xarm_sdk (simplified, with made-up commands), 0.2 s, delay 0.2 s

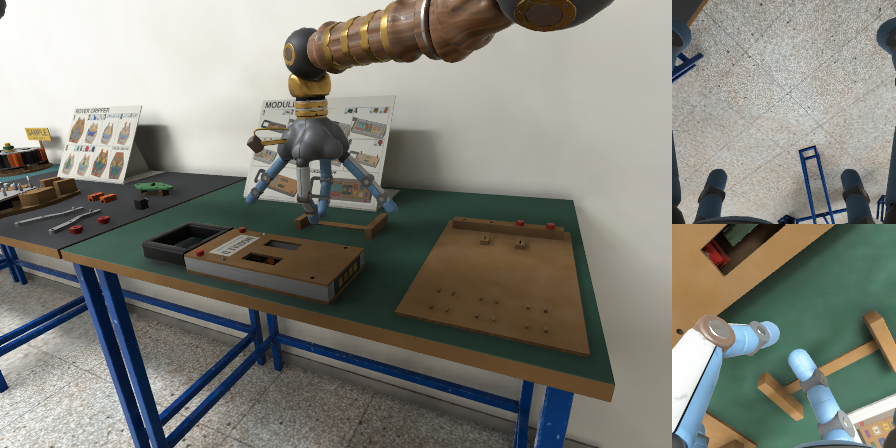R 598 -124 66, 0 2 -100, 99 12 0, 20, tips 0 -20 179, 145 0 158, 0 20 179, -145 0 158. L 249 868 216, 0 0 -100, 0 -100 0, 195, tips 0 110 179, 110 0 179, 0 -110 179, -110 0 179. Base. Camera -25 -467 306, 84 41 -35, 42 -91 -6
right.set_servo_cartesian([597.5, -124.2, 66.1, 179.9, -0.9, 97.0])
right.set_gripper_position(87)
right.move_thumb(0.0, -19.7, 179.3)
right.move_index(145.5, 0.0, 157.8)
right.move_middle(0.0, 19.8, 178.6)
right.move_ring(-144.9, -0.3, 158.4)
left.set_servo_cartesian([249.3, 868.1, 216.2, 179.9, 0.1, 0.0])
left.set_gripper_position(850)
left.move_thumb(0.0, 109.8, 178.8)
left.move_index(109.8, 0.0, 178.8)
left.move_middle(0.0, -109.8, 178.8)
left.move_ring(-109.9, 0.0, 178.8)
base.move(0.0, 0.0, 0.0)

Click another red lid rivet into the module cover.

right.set_servo_cartesian([635.1, -213.3, 64.5, 179.7, -1.4, 94.7])
right.set_gripper_position(88)
right.move_thumb(0.0, -19.8, 179.3)
right.move_index(145.9, 0.0, 157.5)
right.move_middle(0.0, 20.0, 178.6)
right.move_ring(-146.2, -0.3, 157.0)
left.set_servo_cartesian([249.1, 867.7, 216.3, 180.0, 0.1, 0.0])
